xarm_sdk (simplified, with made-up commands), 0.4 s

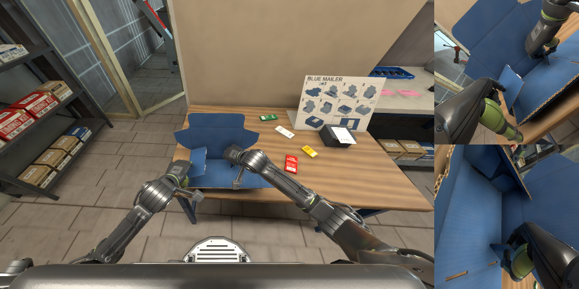R 485 -80 39, 37 -25 -89, 58 81 1, 0, tips 17 37 105, 19 51 108, 6 45 62, -11 43 56, -22 42 51. L 377 118 89, 23 -2 -97, -96 16 -23, 68, tips 15 12 123, 15 -98 125, 6 -44 75, -10 -40 66, -21 -39 60. Base. Head 0 50. Camera 96 0 623, 64 0 -77, 0 -100 0
right.set_servo_cartesian([484.5, -80.3, 39.0, 179.4, 26.6, 144.3])
right.set_gripper_position(0)
right.move_thumb(16.7, 36.5, 104.8)
right.move_index(19.2, 50.7, 107.8)
right.move_middle(6.3, 45.1, 61.8)
right.move_ring(-10.5, 43.2, 55.7)
right.move_little(-22.1, 41.9, 51.0)
left.set_servo_cartesian([376.9, 117.9, 89.1, -166.7, 0.9, -99.4])
left.set_gripper_position(605)
left.move_thumb(15.1, 12.5, 122.8)
left.move_index(15.2, -98.2, 125.5)
left.move_middle(6.1, -43.5, 74.5)
left.move_ring(-9.7, -40.0, 66.2)
left.move_little(-21.2, -39.2, 59.7)
base.move(0.0, 0.0, 0.0)
head.move(0.0, 50.0)

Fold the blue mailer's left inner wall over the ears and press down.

right.set_servo_cartesian([481.6, -79.8, 29.5, 180.1, 26.1, 144.8])
right.move_thumb(19.9, 56.1, 93.4)
right.move_index(24.2, 32.4, 93.2)
right.move_middle(6.3, 44.8, 62.8)
right.move_ring(-10.7, 43.5, 55.4)
right.move_little(-21.4, 41.1, 50.8)
left.set_servo_cartesian([378.8, 114.2, 83.8, -164.0, 1.4, -97.9])
left.set_gripper_position(477)
left.move_thumb(15.1, 3.2, 125.4)
left.move_index(14.8, -95.0, 126.4)
left.move_middle(6.1, -43.5, 74.6)
left.move_ring(-9.8, -39.9, 66.8)
left.move_little(-20.6, -39.2, 59.8)
base.move(0.0, -0.1, 0.0)
